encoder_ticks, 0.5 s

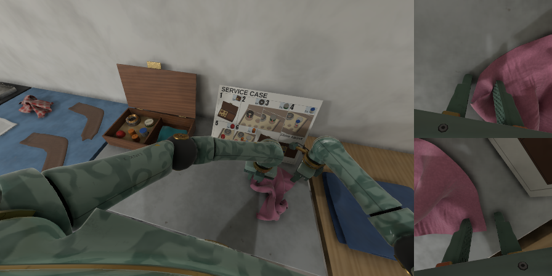R joints 39 35 -41 80 84 -110 0, 478 -298 13, -5 1 -100, 88 -48 -5, 32. L joints 64 -14 -92 53 87 -89 91, 423 -121 13, 1 -3 -100, -9 -100 3, 31. Torso joints 360. Base. Head 14 52. Camera 130 19 610, 60 16 -78, 25 -97 0
2490,2450,1578,2963,3003,794,2046,32,2771,1888,1006,2646,3040,1031,3088,31,360,0,0,2048,2213,2634

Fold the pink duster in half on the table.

2490,2450,1578,2961,3000,797,2048,11,2770,1884,1006,2636,3041,1031,3084,11,359,0,0,2048,2213,2633
